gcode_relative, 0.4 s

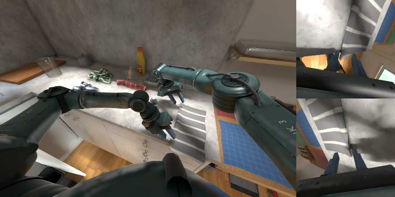R 553 -69 965, -5 -57 -82, 16 81 -57, 38. L 334 -25 956, -6 -59 -80, -14 -79 59, 34. Base. Head 12 42. Camera 111 17 1359, 73 15 -67, 21 -98 0

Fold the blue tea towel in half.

T1 G91 G1 X-1.8 Y7.3 Z31.5 A5.2 B-3.5 C-5.7 S39.9
T2 G91 G1 X4.6 Y25.6 Z28.8 A3.8 B-1.6 C-0.9 S39.9
